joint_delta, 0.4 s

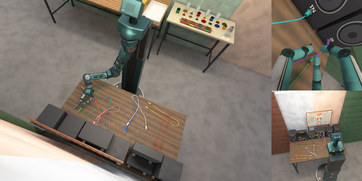R joints 45 15 88 48 -96 13, 535 -235 106, 84 -12 -53, 14 -90 42, 22, tips 0 -19 152, 17 10 152, -17 10 153. Torso joints 701. Base. Camera 870 305 1374, -47 -10 -88, -39 91 11

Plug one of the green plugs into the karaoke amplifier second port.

R500501509501494507500t500500500i499499500m501500500 T485 B500500500
